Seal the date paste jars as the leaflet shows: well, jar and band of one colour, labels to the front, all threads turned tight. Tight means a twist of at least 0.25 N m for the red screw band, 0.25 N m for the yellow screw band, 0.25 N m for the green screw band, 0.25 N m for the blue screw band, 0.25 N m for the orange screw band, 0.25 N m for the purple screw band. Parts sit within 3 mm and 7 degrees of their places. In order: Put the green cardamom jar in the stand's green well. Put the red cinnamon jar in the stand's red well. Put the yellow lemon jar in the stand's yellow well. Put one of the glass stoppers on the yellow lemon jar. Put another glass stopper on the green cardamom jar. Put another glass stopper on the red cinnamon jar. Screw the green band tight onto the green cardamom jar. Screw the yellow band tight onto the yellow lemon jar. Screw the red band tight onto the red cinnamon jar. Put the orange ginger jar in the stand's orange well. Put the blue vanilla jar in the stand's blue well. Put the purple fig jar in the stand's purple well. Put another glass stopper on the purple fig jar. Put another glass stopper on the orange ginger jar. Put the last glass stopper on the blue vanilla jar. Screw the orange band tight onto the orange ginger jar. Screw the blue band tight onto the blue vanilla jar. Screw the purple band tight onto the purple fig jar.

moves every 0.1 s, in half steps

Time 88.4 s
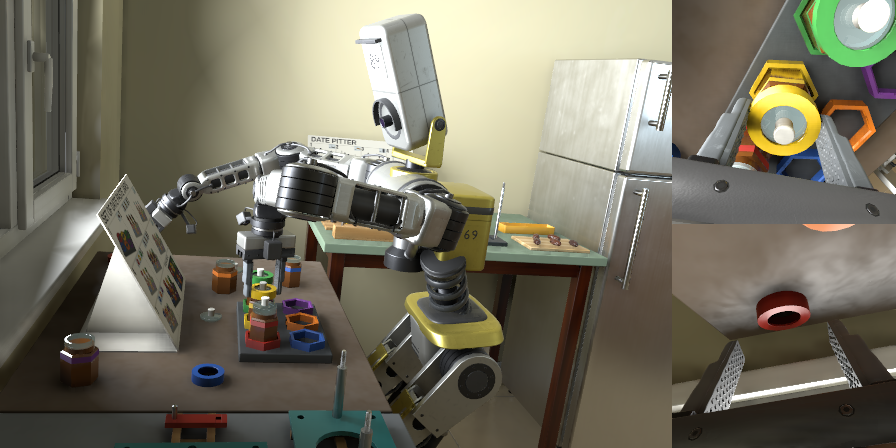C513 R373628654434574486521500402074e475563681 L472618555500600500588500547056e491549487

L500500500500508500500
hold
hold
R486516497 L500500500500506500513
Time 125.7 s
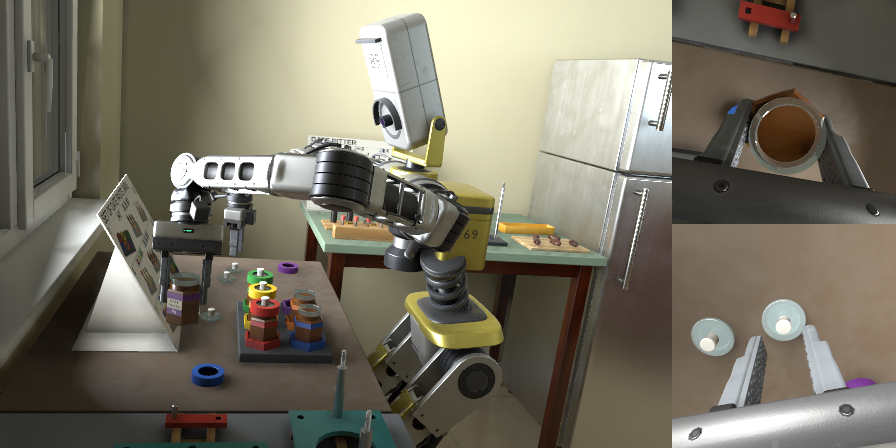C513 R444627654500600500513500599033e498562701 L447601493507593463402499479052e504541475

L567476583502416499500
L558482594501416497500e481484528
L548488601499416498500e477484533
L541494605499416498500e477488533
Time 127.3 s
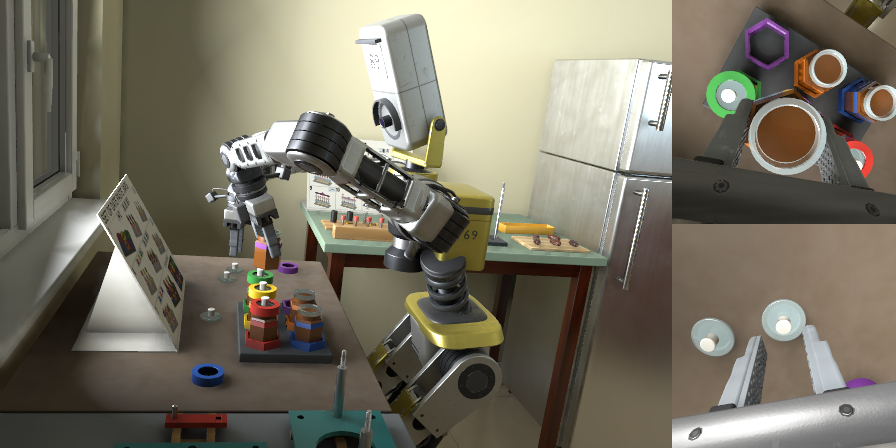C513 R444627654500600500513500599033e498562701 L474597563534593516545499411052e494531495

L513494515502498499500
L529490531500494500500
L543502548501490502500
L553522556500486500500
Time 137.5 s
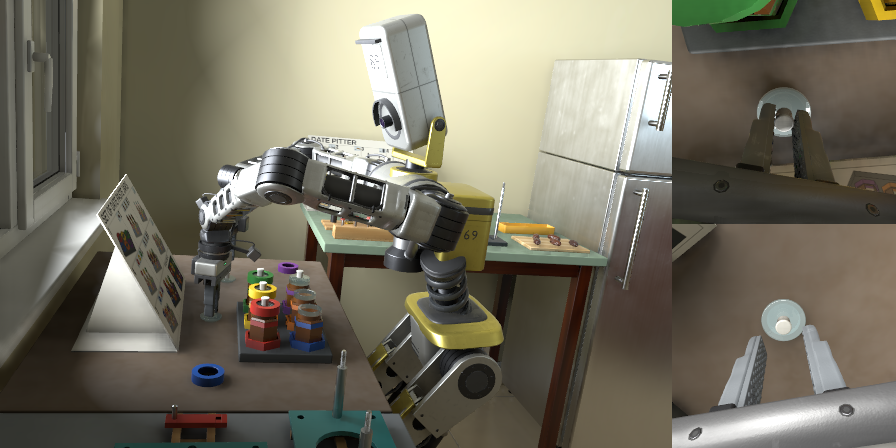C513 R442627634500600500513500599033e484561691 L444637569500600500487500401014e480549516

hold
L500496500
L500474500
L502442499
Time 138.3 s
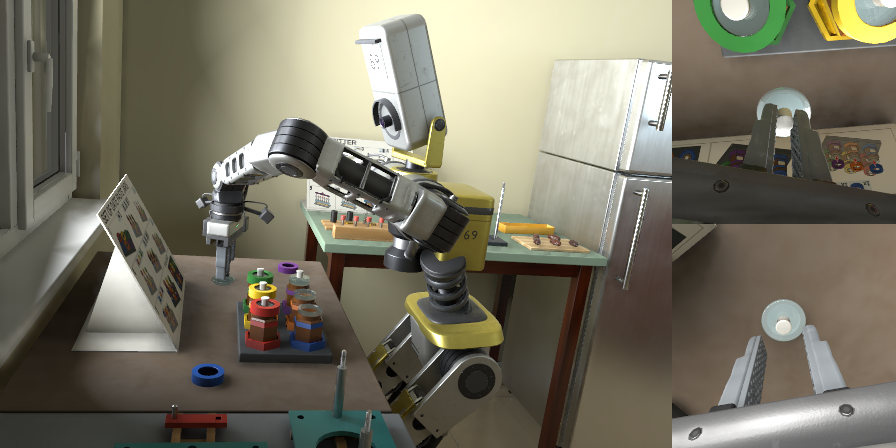C513 R442628634500600500513500599033e484561691 L451612567499600500487500401014e486535510

L590424482e550432456
L607446479
L618468477
L621486475
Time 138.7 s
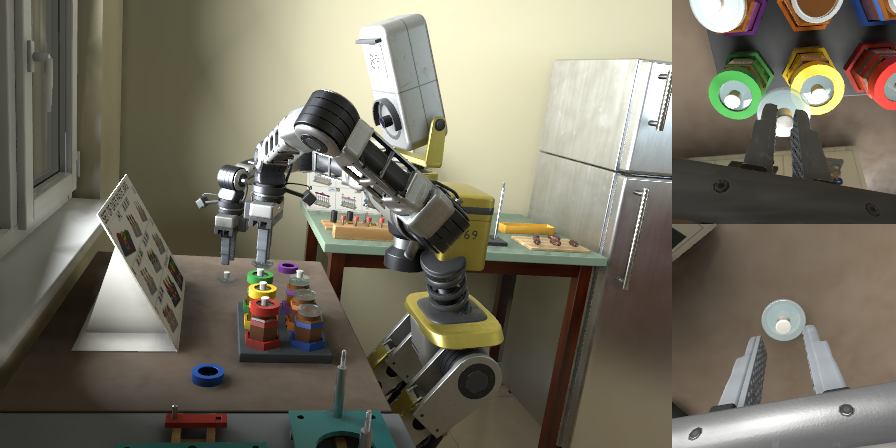C513 R442628634500600500513500599033e484561691 L473602562499600500487500401014e497523500

L615504476
L603516480
L576532486e514490493
L546542493e499498506
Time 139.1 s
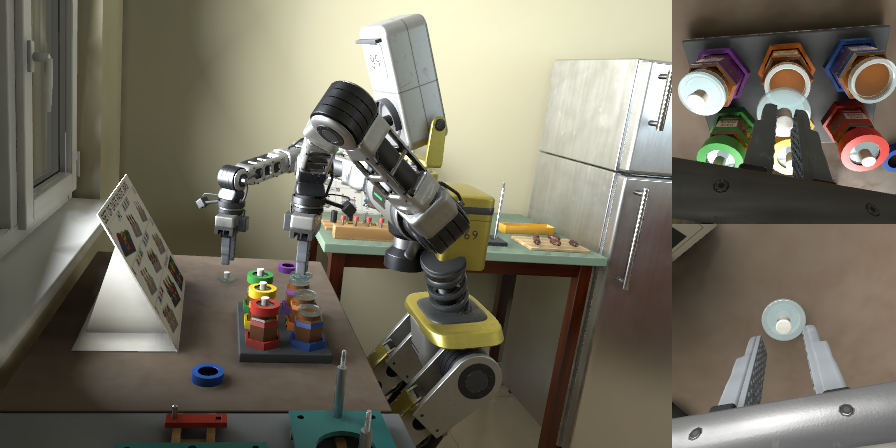C513 R442627634500600500513500599033e484561691 L492607559500600500487500401014e503519495

L521532495
hold
hold
hold
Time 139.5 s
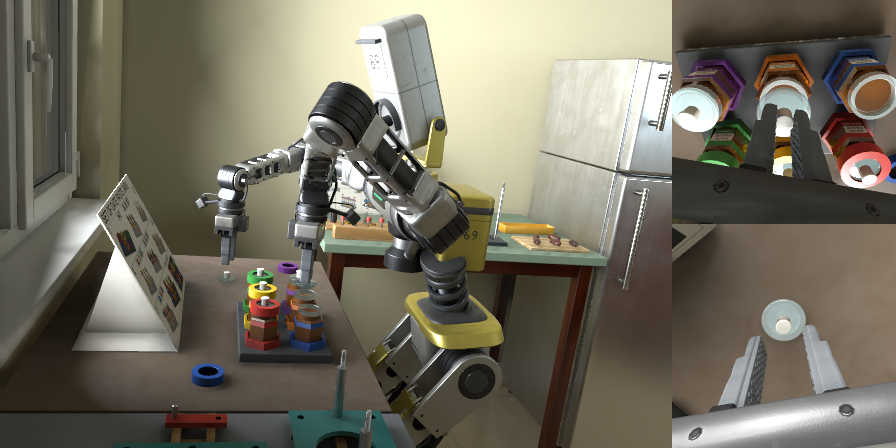C513 R442627634500600500513500599033e484561691 L494609558500600500487500401014e502519496

R500526500 L498512501501500502500
R499550498e495508496 L498522501
R502550499 L500522500499500503500
R500532500500500500473 L502514499
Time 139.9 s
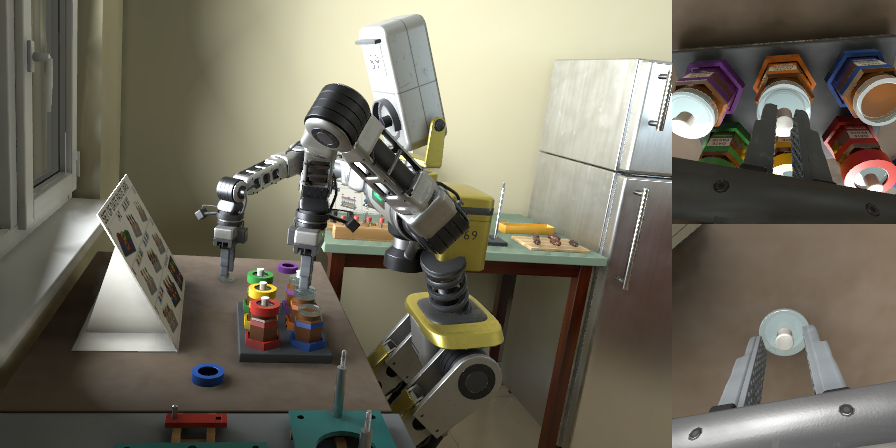C513 R442636634500600500513500599033e483563690 L494613558498600500487500401014e501520497

R500518500 L500508500
L500506500
L498504501
L498502501500500500514
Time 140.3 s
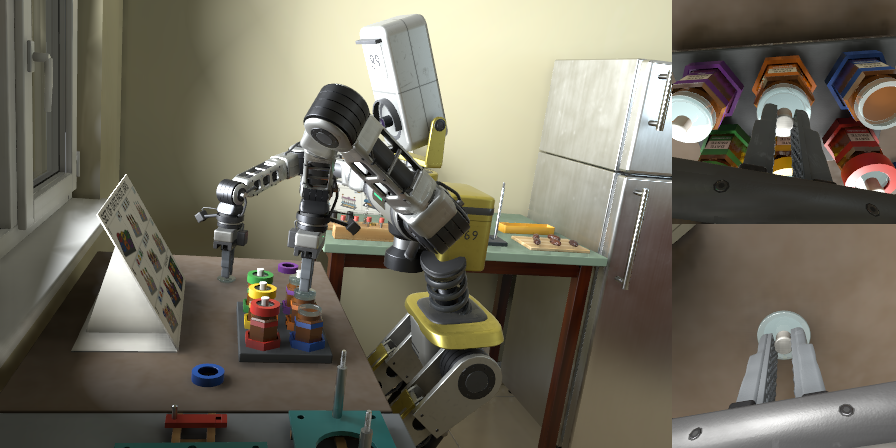C513 R442637633500600500513500599014e483564690 L494614558498600500487500401016e500520498

hold
hold
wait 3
R500500500 L500496500500498500500
R500476500 L498474497500494500500
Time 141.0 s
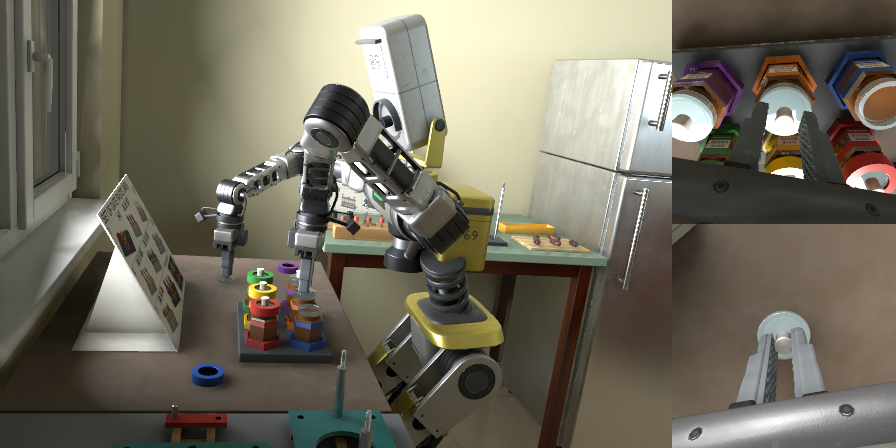C513 R442636633500600500513500599014e483564690 L494613558498600500488500401028e500520498

R502444496 L491452487500486500500
R508412487 L474454459502470499500
R518398473 L454470430502452499540
R530398448 L441488412500436500540
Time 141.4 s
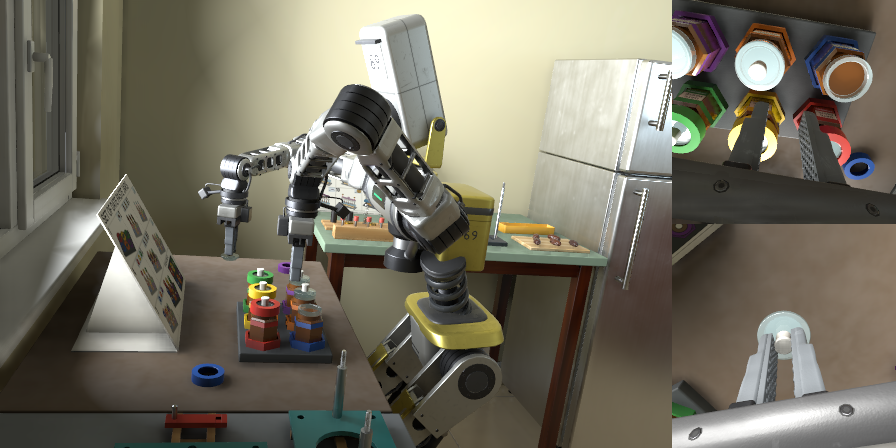C513 R444618629500600500513500599014e484559690 L487605548498600501514501401042e508519488

R542410424 L437500405499428498540
R553434408e464458452 L434510402499422498516e524542440
R560456397e459460438 L434516402500420500500e517570433
R563474391e456466426 L434524402500418500500e511578439
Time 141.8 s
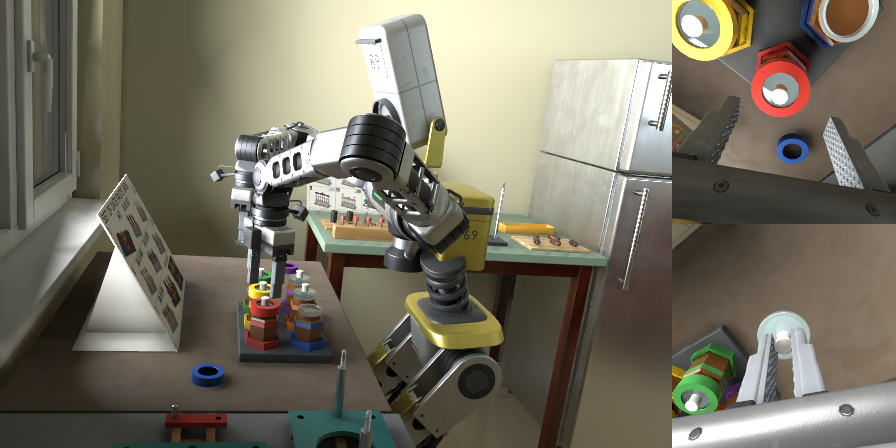C513 R456605609500600501513499599014e477550681 L473607528499600500566501424074e514528474

R566484388e455472414 L436530404499416498500e510568454
R565490387e457474403 L438540407499418498500e506554469
R566492388 L441550412498422501500e500550478
R565492387 L450562425498430501500e493546486
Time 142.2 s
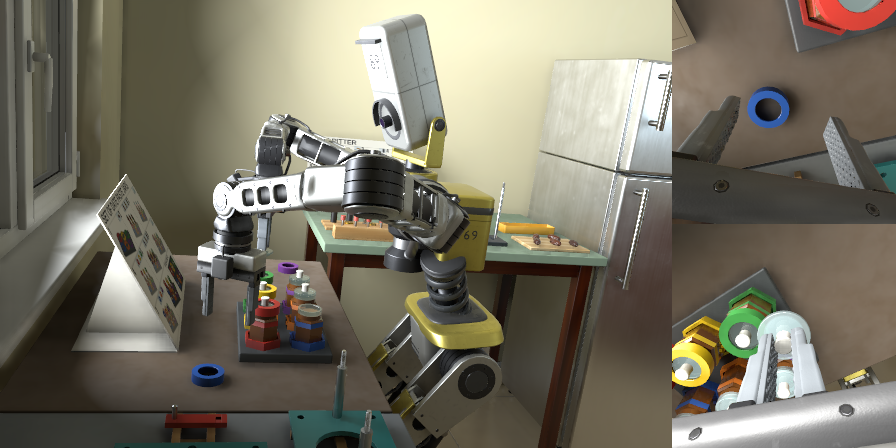C513 R469602585500600501513499599014e468544660 L460616508500600500596500474074e516541466

R565492387 L460570442498440501500e489544491
R565494387 L475568464498456501500e488544494
R565494387 L486558483501470502500
R566496388 L497534495501484502500
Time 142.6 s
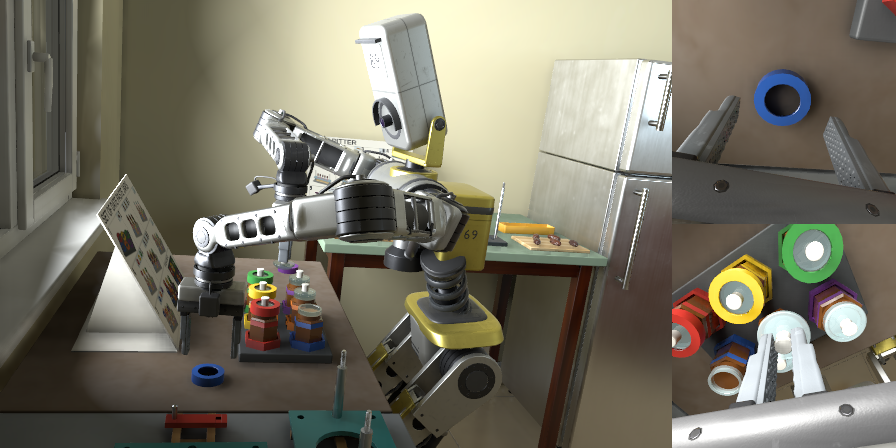C513 R483601561500600501513499599014e465540634 L455629502500600501600500503074e513550465

R565502390 L500512500498494501500
R559512396
R553522408
R538534432
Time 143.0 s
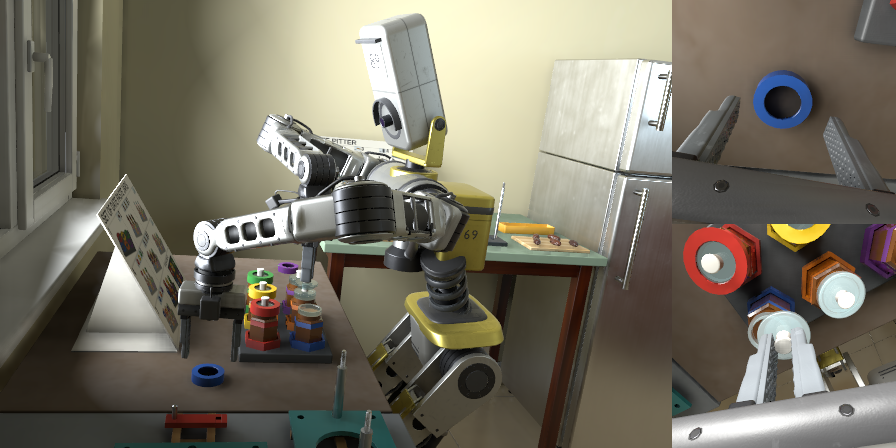C513 R496604540500600501513499599014e470541609 L456630502500600500600500504074e513550465

R522542458
R508530480 L498500501
hold
hold
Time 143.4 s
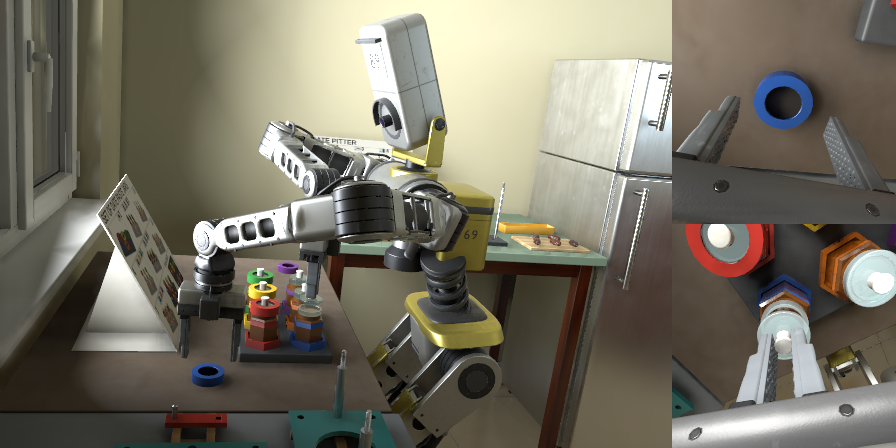C513 R498609536500600500513500599014e472544603 L455630502500600500600500504074e513550465

hold
hold
R498510501501500502500
R498520501499500503500
R500522500
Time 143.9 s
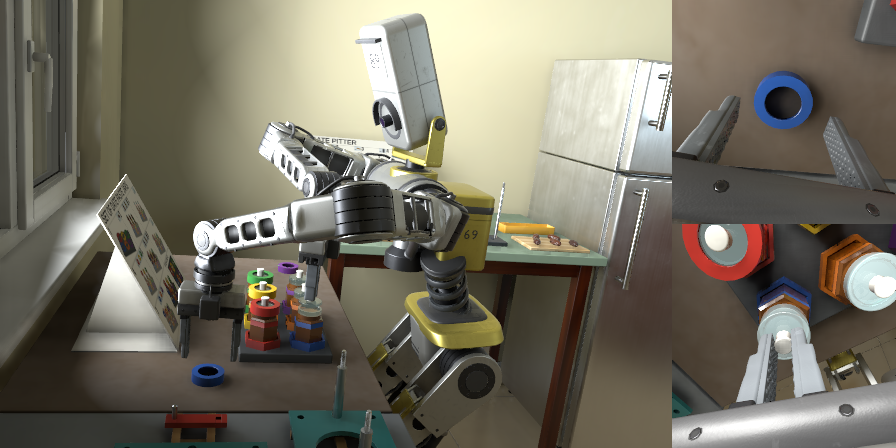C513 R497611536499600500513500599014e472545603 L455630502500600500600500504074e513550465

R500516500
R500510500
R500506500
hold
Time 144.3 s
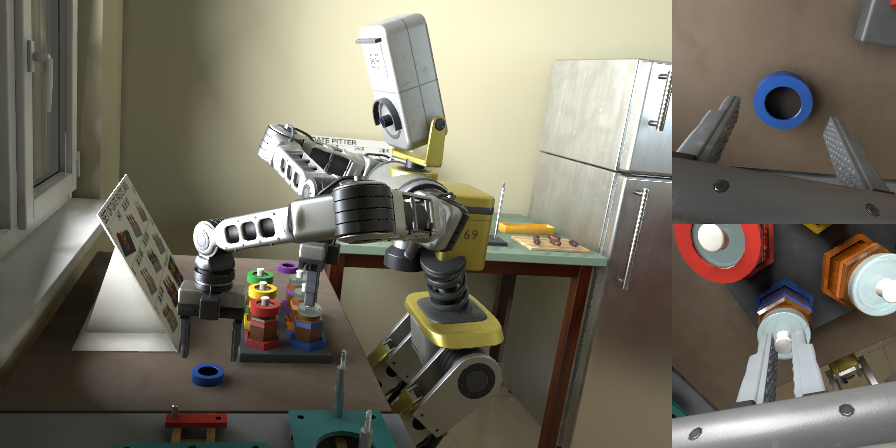C513 R497614536499600500513500599014e472546603 L455630502500600500600500504074e513550465

R500502500501500502514
hold
R500502500500500500500
hold
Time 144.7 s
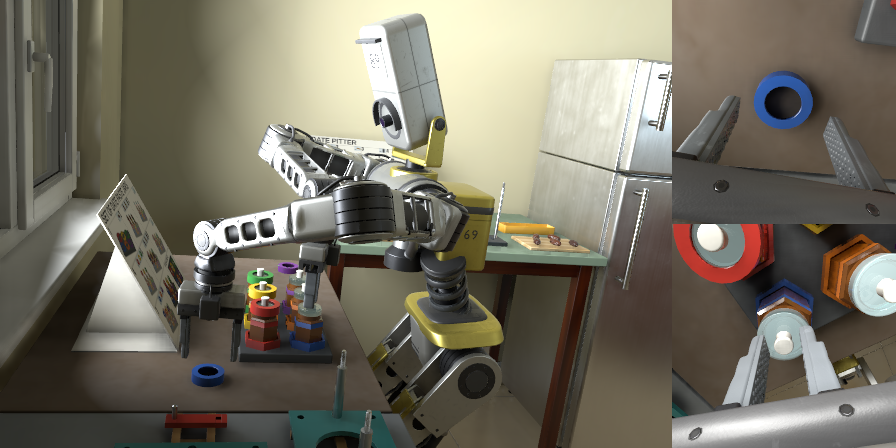C513 R497614536499600500513500599028e472546602 L455630502500600500600500504074e513550465

R499496503
R497472507
R493448517500504500500
R480446548500506500500
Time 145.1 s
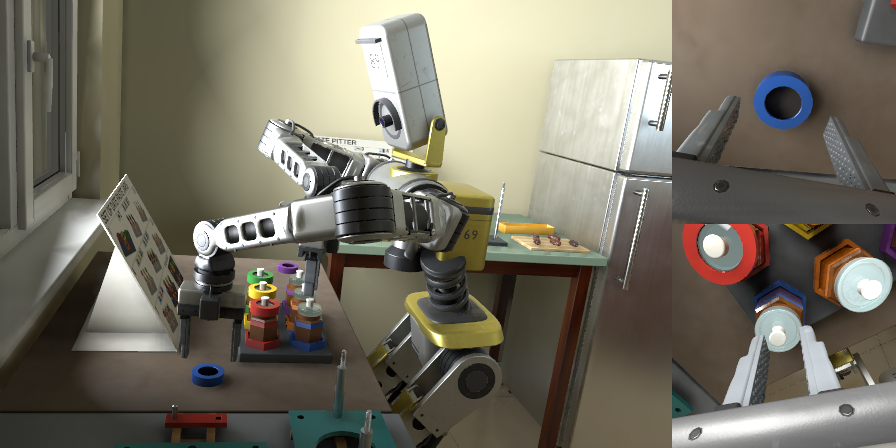C513 R496607539499600500515500599028e471543605 L455630502500600500600500504074e513550465

R464458581500510500540
R454474605500512500540e473476611
R449486616500514500540
R448496619502514499513
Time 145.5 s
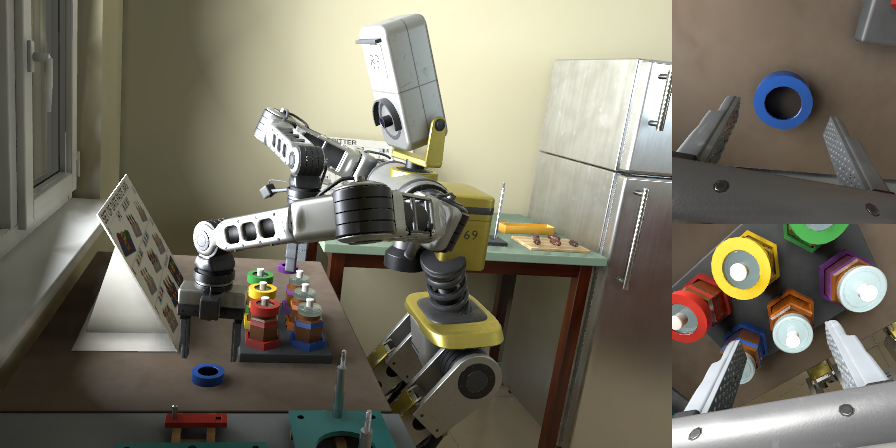C513 R487602562498600499524501597074e466539627 L455630502500600500600500504074e513551465

R448500619502514499500
R446504618502516499500
R443504618502516499500e518510628
R439504615502516499500
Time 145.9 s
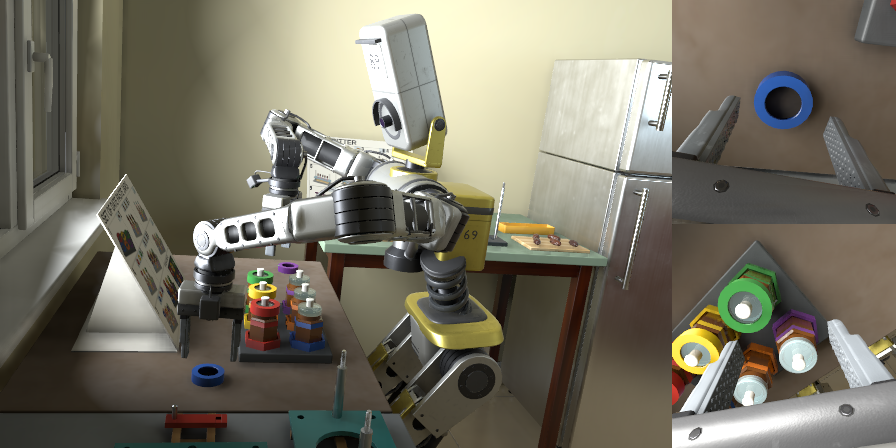C513 R475602586499600500534501594074e467541655 L455630502500600500600500504074e513551465

R433504610502516499500
R424504604503518501500
R417504599501518502500
R410504594500518500500
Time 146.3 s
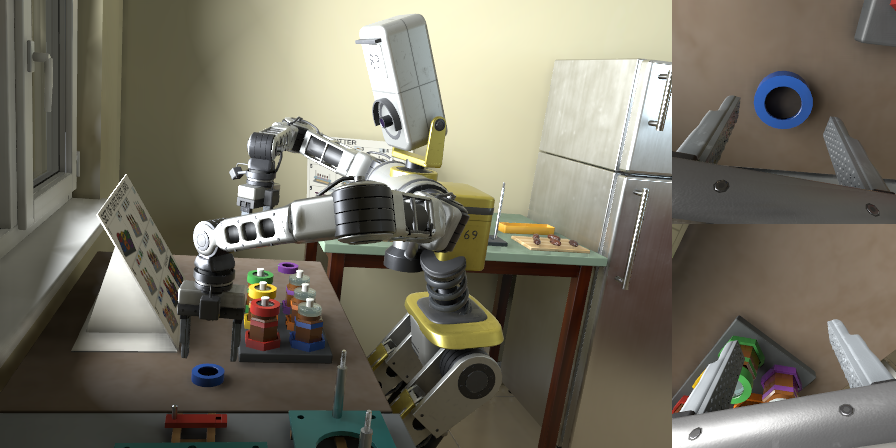C513 R459603608499600499546501589074e475546677 L455630502500600500600500504074e513551465

R403504589502518499500e529514546
R398504581503516501500
R395502573501516502500
R391504568500516500500
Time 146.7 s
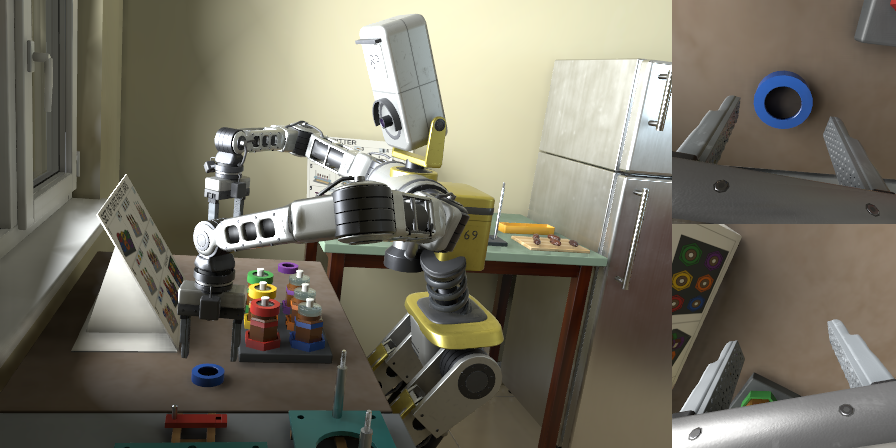C513 R438603625500600500557500582074e480550684 L455630502500600500600500504074e513551465

R387506566500516500500
R387512561501516502500
R388520560501516502500
R392538558501516502500
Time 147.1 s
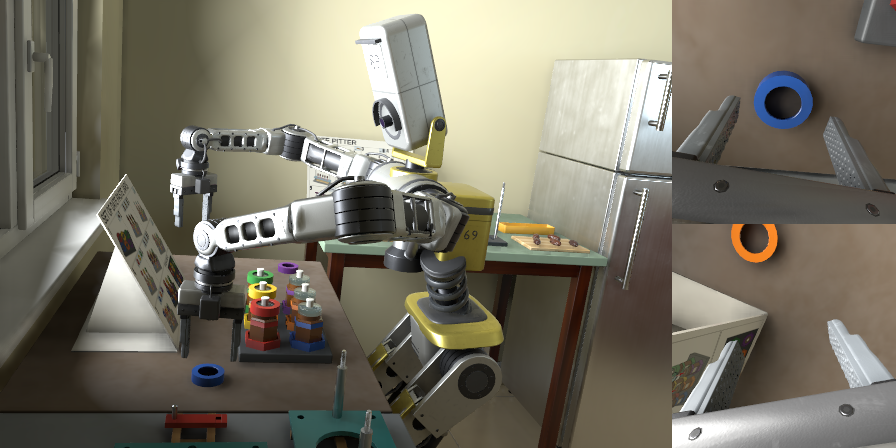C513 R414607639501600499566500575074e475552679 L455630502500600500600500504074e513551465

R400556552501514502500
R421576540501512502500
R443586527501510502500
R466582514501508502500
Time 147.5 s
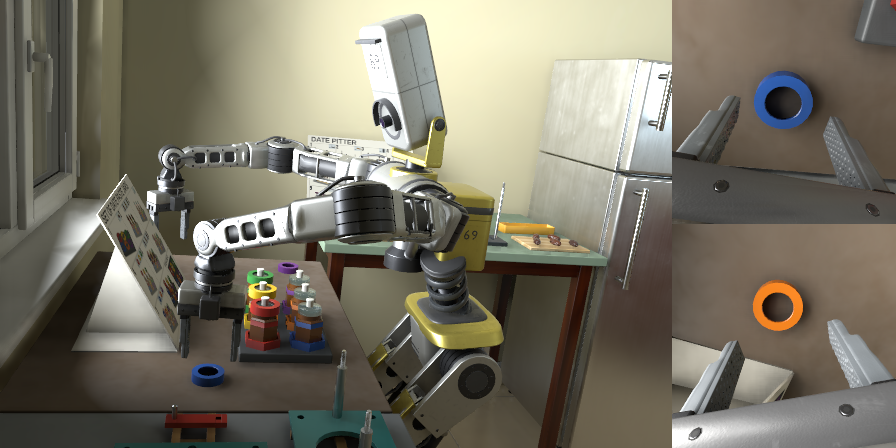C513 R400623647501600500572499569074e468560670 L455630502500600500600500504074e513551465

R483568504499506503500
R494540499
hold
R499500498501500502500
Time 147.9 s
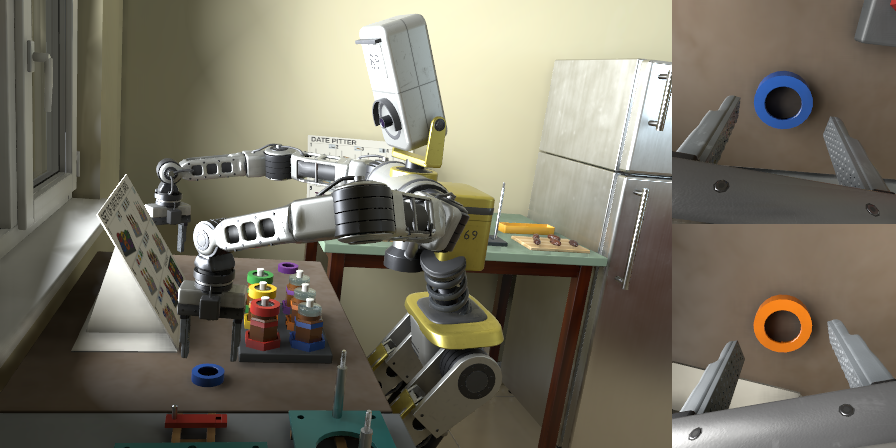C513 R399630647500600499574500568074e467565668 L455630502500600500600500504074e513551465

hold
R499504498
R499526498
R499548498
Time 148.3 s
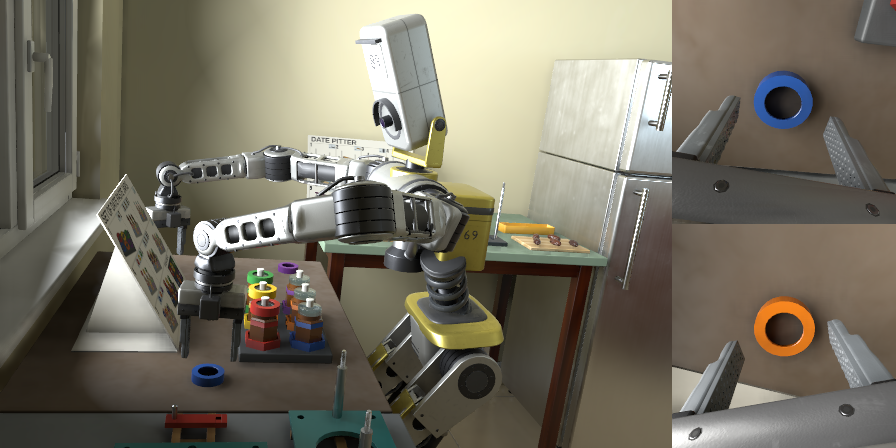C513 R398633647500600500574500568074e467566667 L455630502500600500600500504074e513551465

R500550500
R498534501500500500470
R500518500
hold
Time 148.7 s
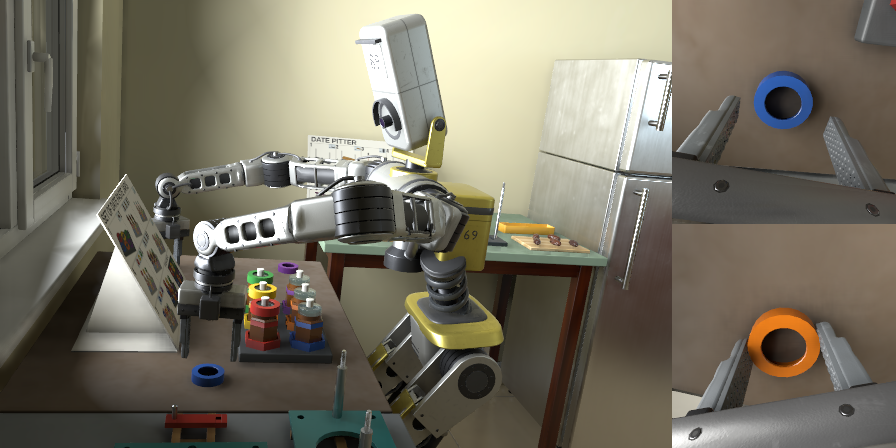C513 R398639647500600500574500568056e467570666 L455630502500600500600500504074e513551465

hold
R500496500
R502474499500496500500e502480506
R507444500500490500500e505462518
R524418500500476500500
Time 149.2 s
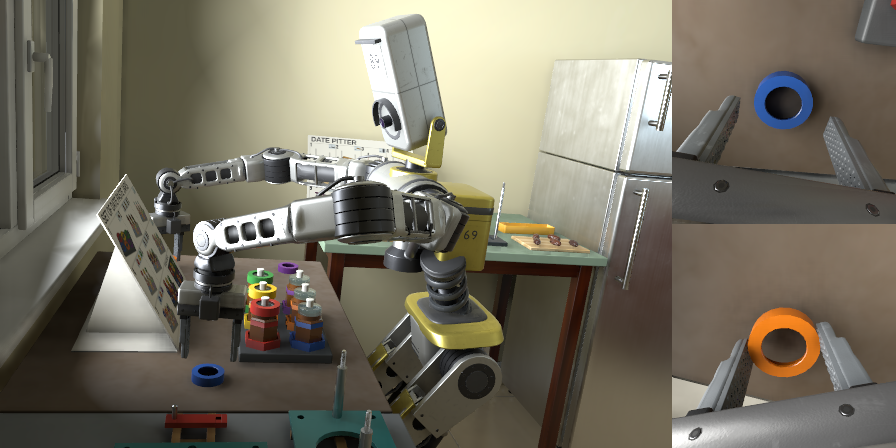C513 R399634647500600500571500570056e467566667 L455630502500600500600500504074e513551465

R546408503500464500500
R569406501500456500500
R586412501499452498500
R596420502501446497500
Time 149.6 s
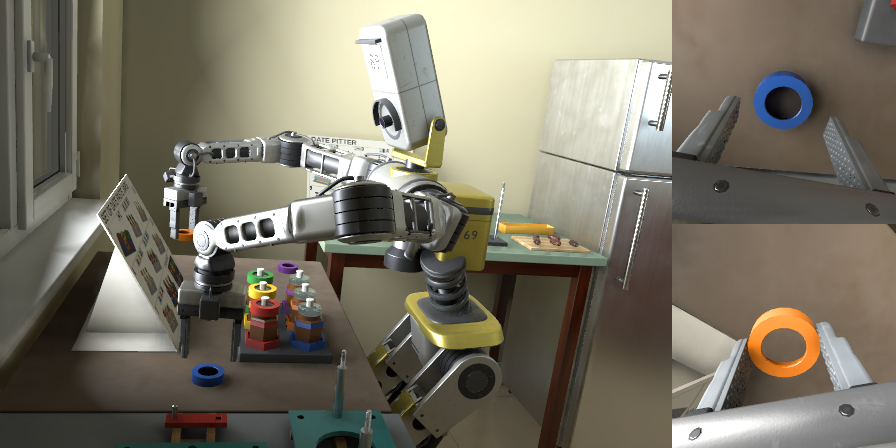C513 R412615647499600500547501588056e476556681 L455630502500600500600500504074e513551465

R603426501501442497500
R607432496501440497500
R609438488499440498500
R609446471499438498500
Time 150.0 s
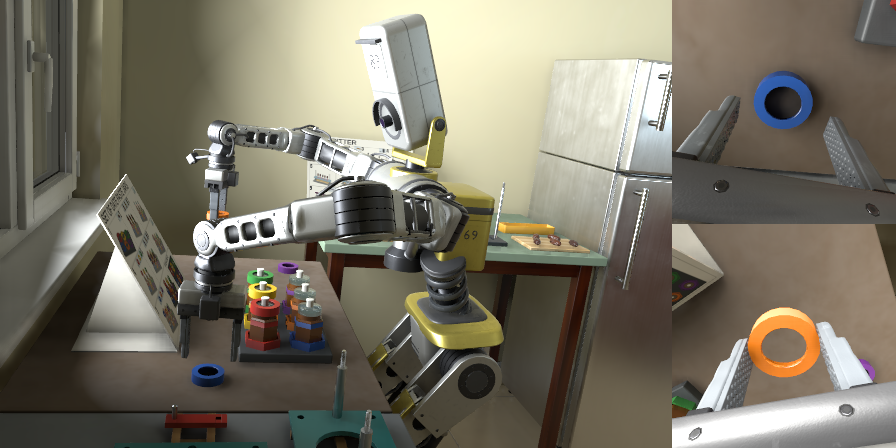C513 R434600646499600500506500600056e489553694 L455630502500600500600500504074e513551465

R609454456502436499500e532484522
R602468437502434499500
R593480421501434497500
R583492406501434497500
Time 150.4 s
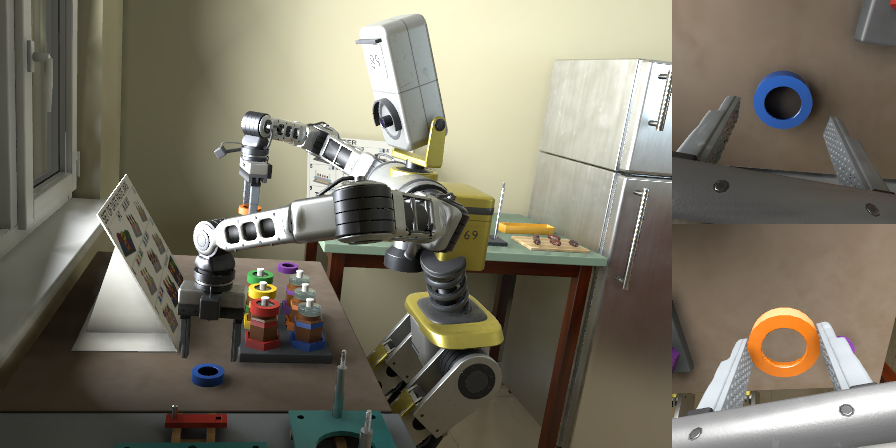C513 R455593634499600500460499592056e492550695 L455630502500600500600500504074e513551465

R575502397501434497500
R565510390499434498500e441474436
R558516387499436498500e437472420
R554518385499436498500e434478405
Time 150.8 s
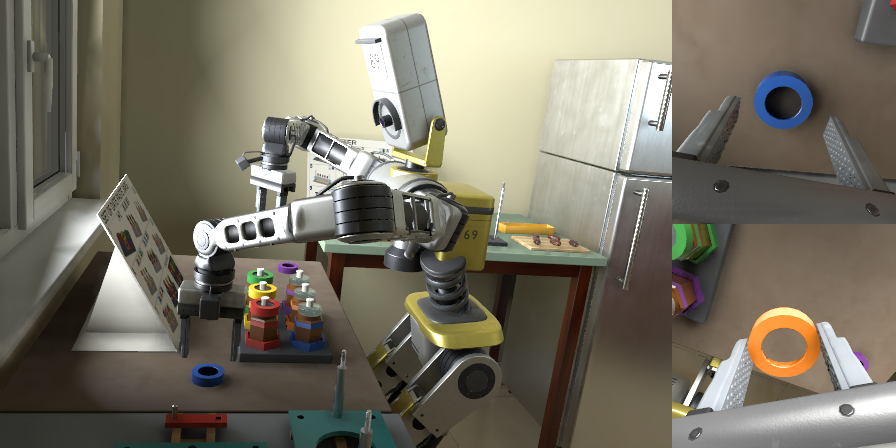C513 R469594612499600501423499563056e480544682 L455630502500600500600500504074e513551465

R553520383499436498500e436484394
R553520383499438498500e442488382
R554520382499442498500e451494373
R554522382499444498500e461500366
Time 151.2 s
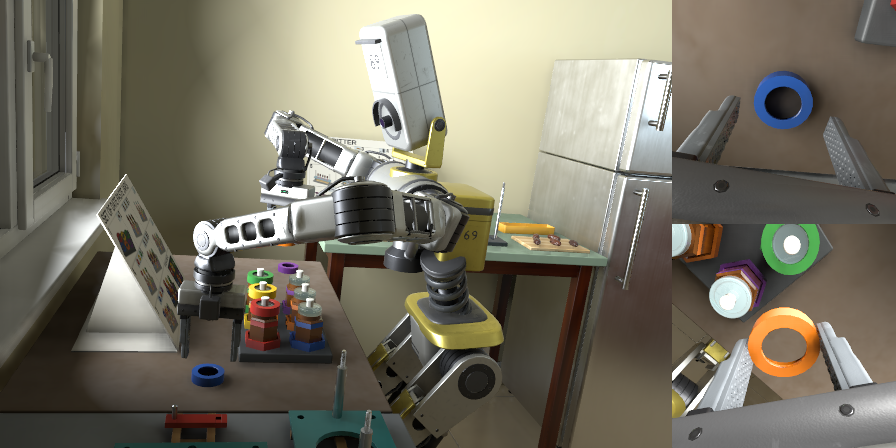C513 R480598588500600501403499524056e468541658 L455630502500600500600500504074e513551465

R554524385497446499500e474504367
R551526391497452499500e485510377
R547528402497458499500e496516386
R536532422499466498500e500520412
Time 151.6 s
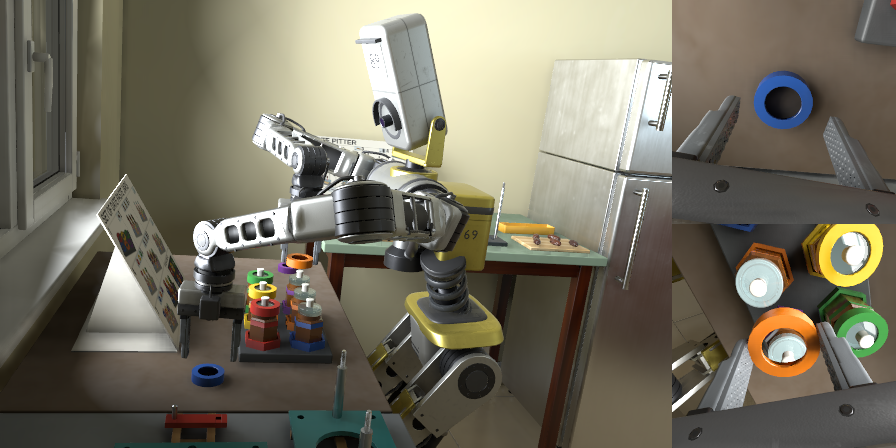C513 R490604566499600501401499489056e464543632 L455630502500600500600500504074e513551465

R525534444499476498500
R513522469497488499500
R506508488
hold
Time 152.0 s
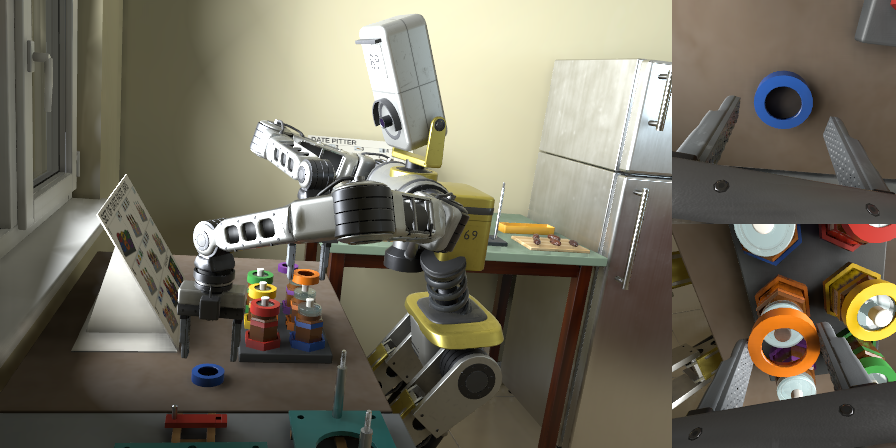C513 R494608558500600500403500478056e464546624 L455630502500600500600500504074e513551465

hold
R500516500
R500532500
R502534499
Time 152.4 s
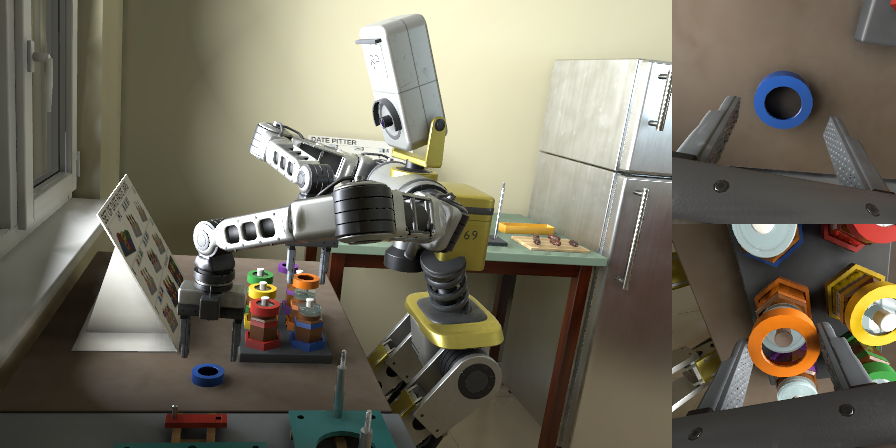C513 R494612558500600500402500478056e464548623 L455630502500600500600500504074e513551465

R502526499500498500500
R500518500
R500512500500508500500
R500506500500550500500
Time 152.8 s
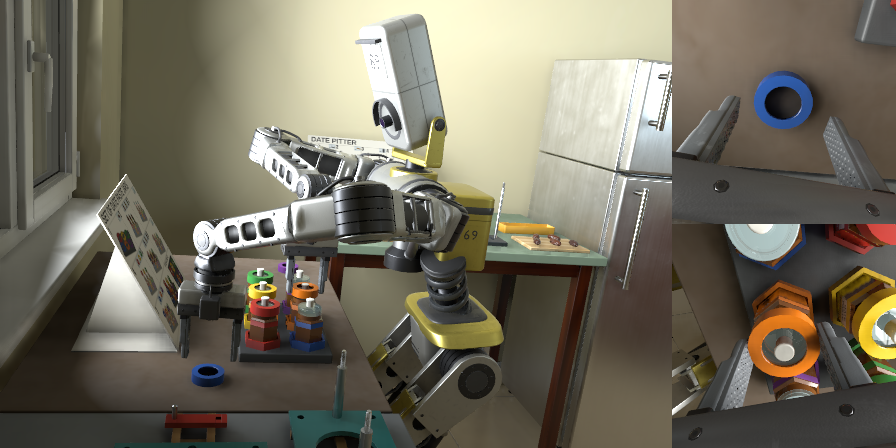C513 R494616558500600500402500479056e464550623 L455630502500600500600500504074e513551465

R500504500500594500500
R500504500500616500500e507478495
R500504500500620500500
R500504500500622500500
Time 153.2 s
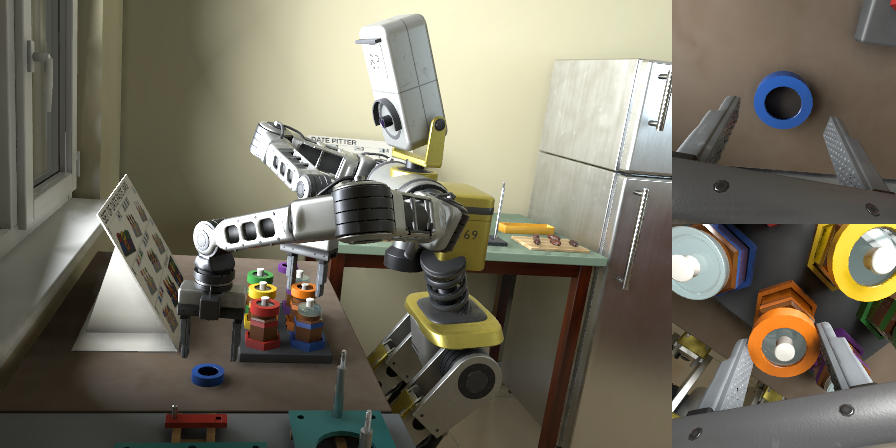C513 R494616558500600500414500552056e464546622 L455630502500600500600500504074e513551465

R500504500500622500500
R500504500500622500500
R500504500500622500500e508478497
R500504500500622500500
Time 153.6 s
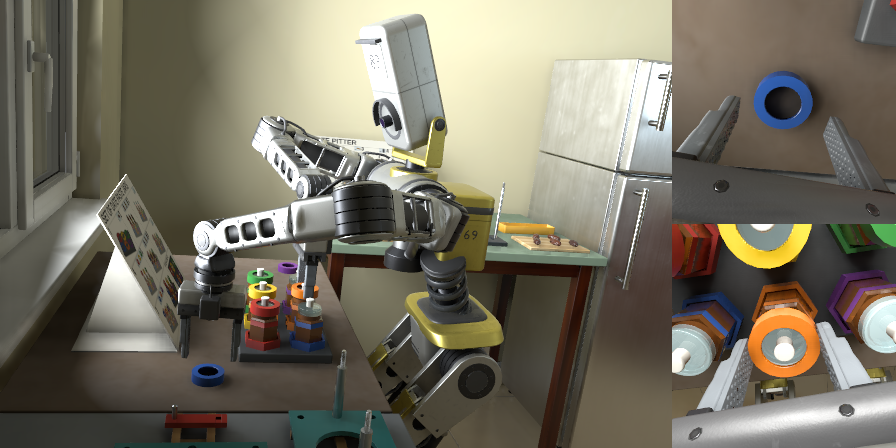C513 R494616558500600500485500599056e466542622 L455630502500600500600500504074e513551465

R500504500500622500500
R500504500500622500500
R500504500500622500500e513472494
R500504500500622500500
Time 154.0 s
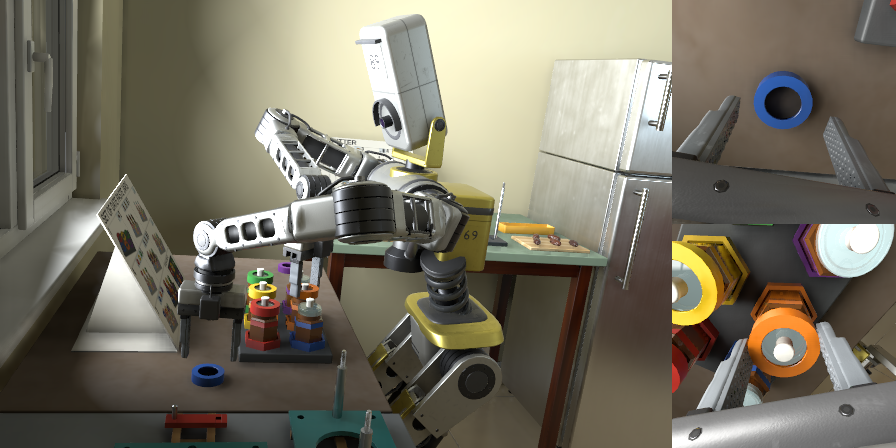C513 R494616558500600500567500574056e468537621 L455630502500600500600500504074e513551465

R500504500500622500500
R500504500500622500500
R500504500500622500500e519466489
R500504500500622500500
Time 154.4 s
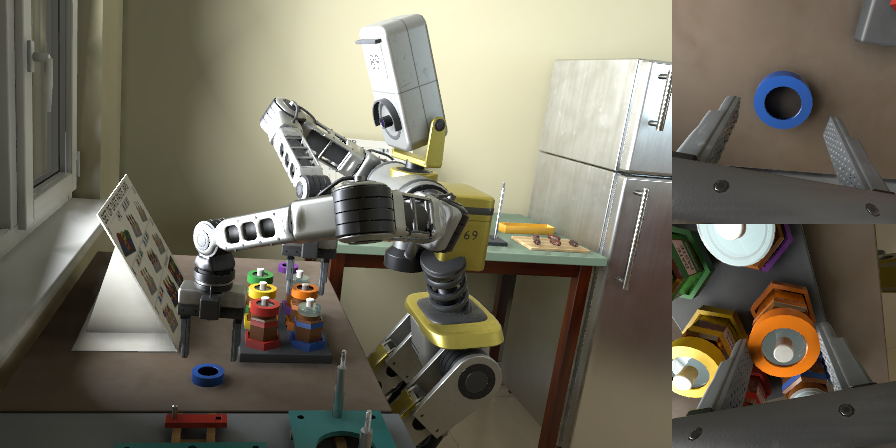C513 R494616558500600500600500496056e471531620 L455630502500600500600500504074e513551465

R500504500500622500500
R500504500500622500500
R500504500500622500500
R500504500500622500500
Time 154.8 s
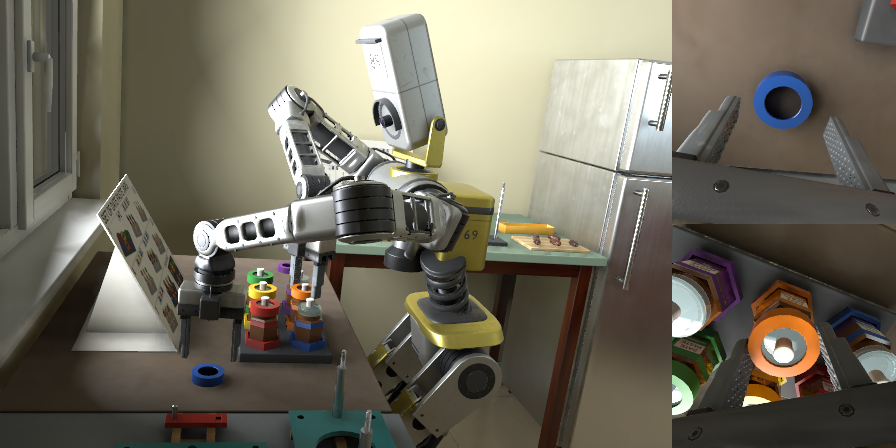C513 R494616558500600500560500420056e476524617 L455630502500600500600500504074e513551465

R500504500500622500500e538460478
R500504500500622500500
R500504500501622502500
R500504500500624500500
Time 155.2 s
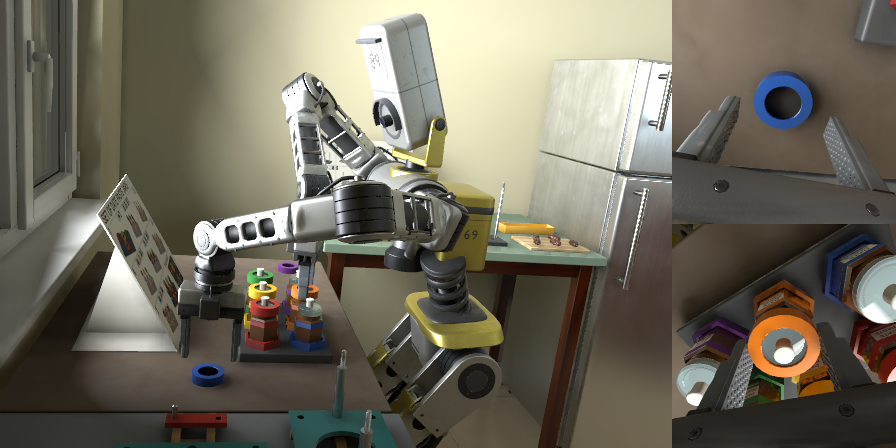C513 R494616558500600500477500403056e484516613 L455630502500600500600500504074e513550465

R500504500500616500500
R500504500500574500500
hold
hold
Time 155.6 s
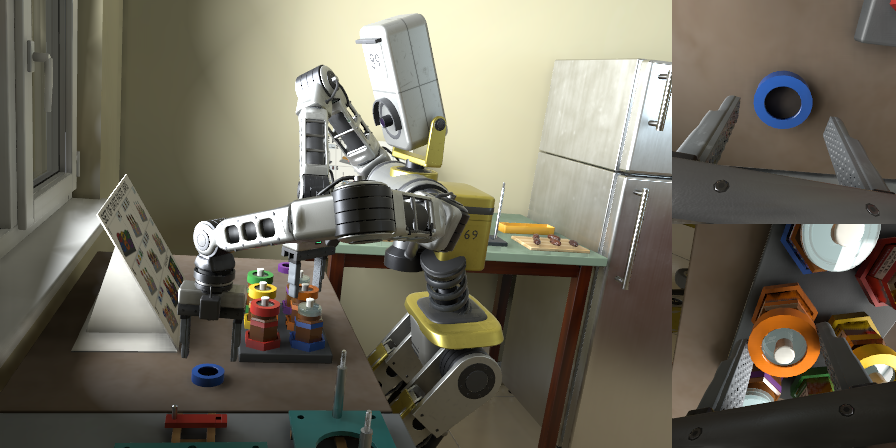C513 R494617558500600500430500429056e490512610 L455630502500600500600500504074e513551465

hold
R500504500500502500511
hold
hold
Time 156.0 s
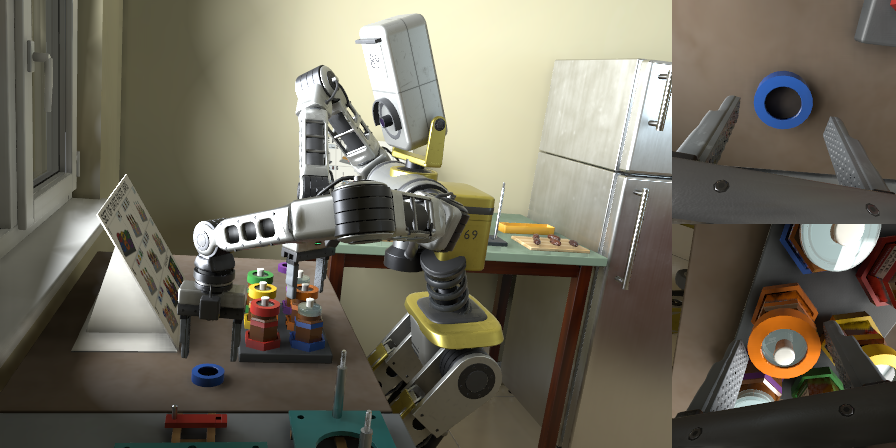C513 R494617558500600500429500429067e490512610 L455630502500600500600500504074e513551465

hold
R500500500500474500500
R498500501500426500500
R498500501500394500500
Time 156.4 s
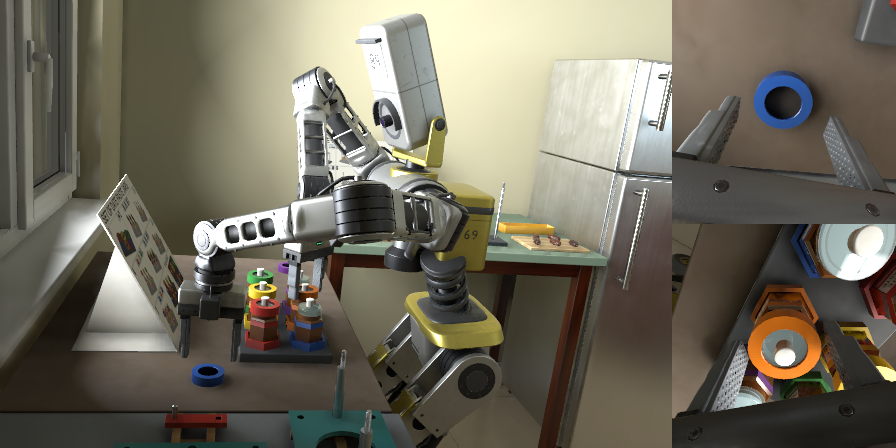C513 R494617558500600500448500415067e487514611 L455630502500600500600500504074e513550465

R500500500500382500500 L500500500
R500500500500382500500
R500500500500382500500
R500500500500382500500
